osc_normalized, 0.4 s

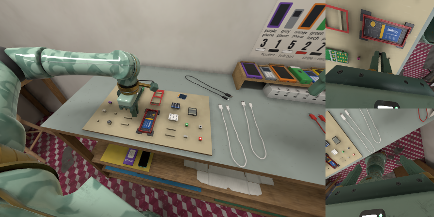R 471 -190 297, 0 0 -100, 0 -100 0, 110. L 416 298 52, 0 1 -100, -96 -28 0, 8. Base. Head 28 47. Camera 172 38 439, 60 32 -73, 47 -88 0

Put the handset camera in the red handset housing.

[0.000, 0.000, 0.000, 0.000, 0.000, 0.000, -1.00, 0.196, -0.306, -0.076, -0.004, 0.003, 0.000, 0.89, 0.000, 0.000, 0.000, 0.000, 0.000]
